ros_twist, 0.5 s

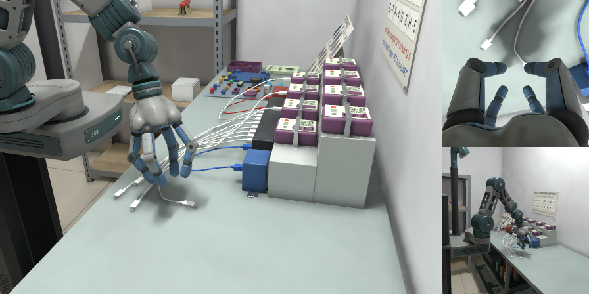R 438 -156 880, 29 -24 -93, 96 13 26, 54, tips 0 -36 157, 36 0 158, 0 36 157, -36 0 158. Base. Camera 743 -795 1276, -26 86 -44, 96 28 -1

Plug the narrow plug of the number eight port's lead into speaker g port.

twist: {linear: {x: 0.024, y: 0.004, z: -0.004}, angular: {x: -0.01, y: -0.03, z: 0.39}}
gripper: {position: 0.018}
thumb: {thumb_x: 0.000, thumb_y: 0.019, thumb_z: -0.002}
index: {index_x: -0.024, index_y: 0.000, index_z: -0.005}
middle: {middle_x: 0.000, middle_y: -0.022, middle_z: -0.005}
ring: {ring_x: 0.024, ring_y: 0.000, ring_z: -0.005}
cmd_vel: {linear: {x: 0.000, y: 0.000}, angular: {z: 0.000}}
